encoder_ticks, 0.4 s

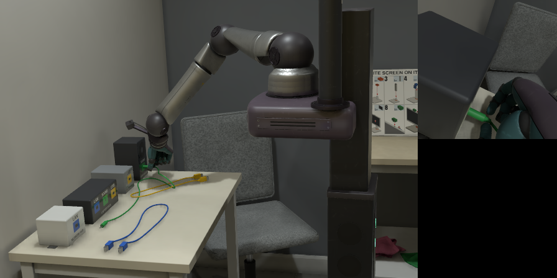R joints 43 86 39 77 57 -53 -30, 621 -252 28, 29 3 -96, 10 -99 0, 5, tips 17 33 106, 18 61 108, 6 43 74, -10 40 66, -22 39 60. Torso joints 844. Base. Camera -227 1430 615, 34 -91 -25, -94 -33 -5
2537,3029,2493,2922,2702,1443,1708,5,17,33,106,18,61,108,6,43,74,-10,40,66,-22,39,60,844,0,0,2048

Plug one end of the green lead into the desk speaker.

2536,3029,2493,2922,2702,1442,1708,0,17,36,106,18,53,108,6,44,74,-10,40,66,-21,39,60,844,0,0,2048
